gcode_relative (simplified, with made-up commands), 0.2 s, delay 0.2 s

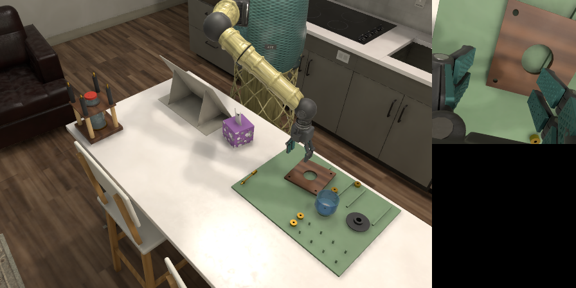R 783 145 128, 2 5 -100, 58 81 5, 76. Base. Camera 1990 -94 1250, -73 -8 -67, -11 99 1

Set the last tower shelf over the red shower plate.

G91 G1 X-0.2 Y1.5 Z0.0 A0.3 B0.2 C0.1 S76.0
